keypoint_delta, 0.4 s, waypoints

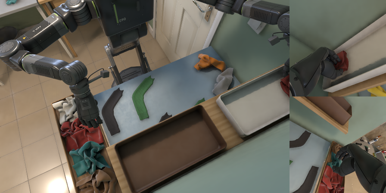R -217 725 224, 0 100 0, 28 0 -96, 30, tips 15 24 124, 21 70 125, 4 69 125, -12 70 122, -27 72 109. L 560 637 346, 13 97 -23, -46 26 85, 26, tips 15 -26 124, 21 -67 126, 4 -67 125, -12 -68 122, -28 -69 109. Base. Camera 1043, -3 92 40, 100 3 0

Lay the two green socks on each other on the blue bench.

R500500500499500504501500496t500500500i500500500m500500500r500500500l500500500 L460437515509497482505490483t500500500i500500500m500500500r500500500l500500500 B500500500
